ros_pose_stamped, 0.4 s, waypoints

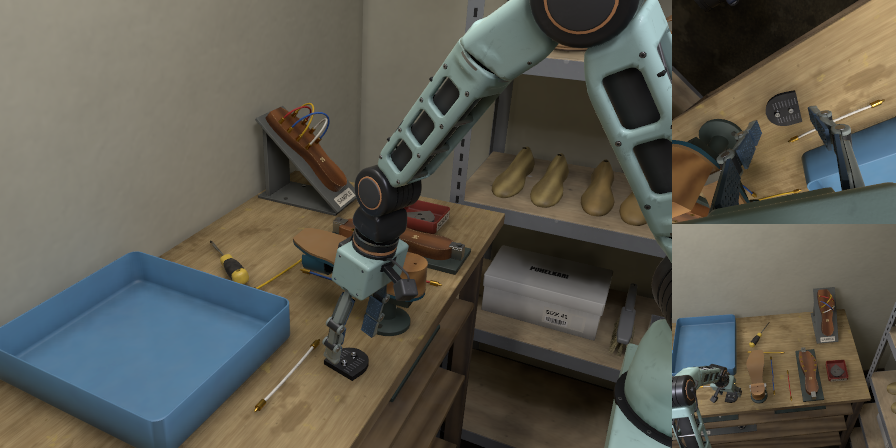R 479 -35 56, 20 -5 -98, 23 97 -1, 78. Base. Camera 127 677 657, 42 -79 -45, -88 -47 0
pose: {position: {x: 0.4790, y: -0.0354, z: 0.0564}, orientation: {x: 0.117, y: 0.988, z: -0.015, w: 0.103}}
gripper: {position: 0.0775}
base: {forward: 0.0000, left: 0.0000, turn_left: 0.000}

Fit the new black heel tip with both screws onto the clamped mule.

pose: {position: {x: 0.4852, y: -0.0390, z: 0.0255}, orientation: {x: 0.117, y: 0.988, z: -0.015, w: 0.103}}
